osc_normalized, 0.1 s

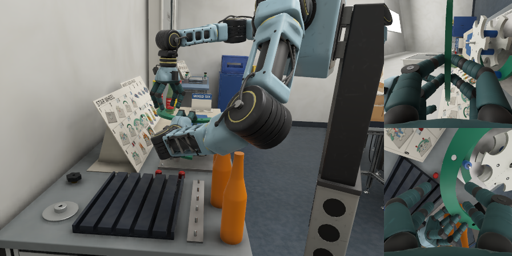R 464 108 230, 0 0 -100, -35 -94 0, 50, tips 19 -33 131, 19 33 131, -19 33 131, -19 -33 131. L 365 115 187, 24 -97 4, 1 -3 -100, 3, tips 19 10 130, 19 -10 131, -19 -10 130, -19 10 130. Base. Camera -78 879 426, 47 -83 -29, -86 -50 4

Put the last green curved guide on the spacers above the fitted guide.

[0.009, -0.007, -0.061, 0.000, 0.000, 0.000, 0.10, 0.000, 0.000, 0.000, 0.000, 0.000, 0.000, 0.000, 0.000, 0.000, 0.000, 0.000, 0.000, 0.000, 0.000, 0.000, 0.000, 0.000, 0.000, 1.00, 0.000, 0.000, 0.000, 0.000, 0.000, 0.000, 0.000, 0.000, 0.000, 0.000, 0.000, 0.000, 0.000, 0.000, 0.000]
